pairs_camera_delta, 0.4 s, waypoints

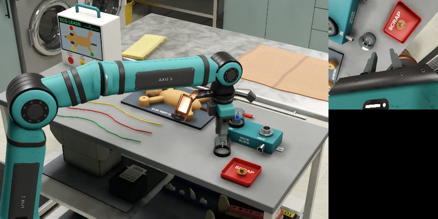R 177 76 1595, 1 86 50, 18 49 -85, 36. Camera 988, -1 -86 -51

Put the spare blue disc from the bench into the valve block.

position x=-123 y=-70 z=+102 rotation rx=+0.3 ry=-12.0 rz=-6.8
